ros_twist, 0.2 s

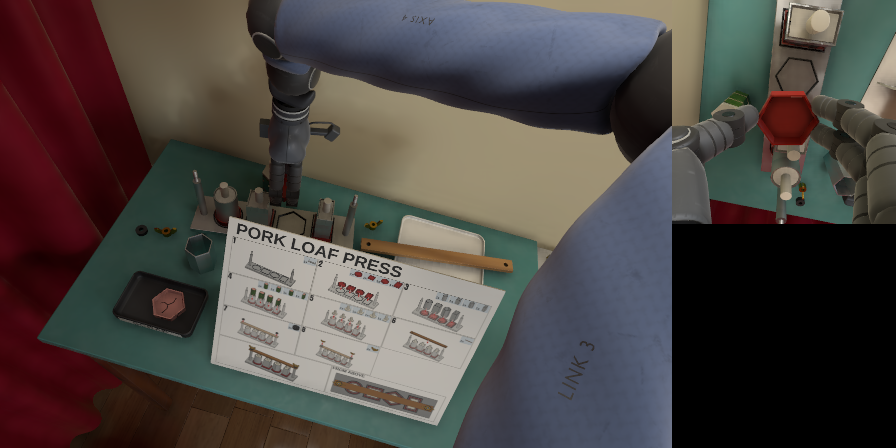R 792 -96 963, 0 1 -100, -99 -14 0, 50, tips 0 -36 176, 15 35 178, -15 38 178. Base. Camera 284 -190 1608, 56 -2 -83, 16 -98 13

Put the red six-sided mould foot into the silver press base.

twist: {linear: {x: -0.042, y: -0.075, z: -0.194}, angular: {x: -0.02, y: -0.01, z: -0.26}}
gripper: {position: 0.036}
thumb: {thumb_x: 0.000, thumb_y: 0.000, thumb_z: 0.000}
index: {index_x: 0.000, index_y: 0.000, index_z: 0.000}
middle: {middle_x: 0.000, middle_y: 0.000, middle_z: 0.000}
cmd_vel: {linear: {x: 0.000, y: 0.000}, angular: {z: 0.00}}
